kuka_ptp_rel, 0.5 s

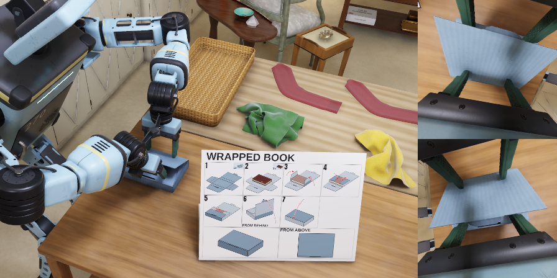R joints 128 30 -108 110 99 -46 -16, 459 -8 50, -1 48 -88, 100 2 0, 90. L joints 127 29 -100 109 94 -77 -11, 461 79 63, 0 -8 -100, -100 0 0, 80. Torso joints 357. Base. Camera 905 -794 991, -23 71 -67, 94 35 4

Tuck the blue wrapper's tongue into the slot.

R: PTP_REL {A1 3.32, A2 2.84, A3 -1.99, A4 1.61, A5 1.08, A6 -5.65, A7 -1.22}
L: PTP_REL {A1 -0.06, A2 -2.29, A3 -0.99, A4 -1.59, A5 -0.28, A6 -1.70, A7 0.68}
SET_torso({t1 1.4})
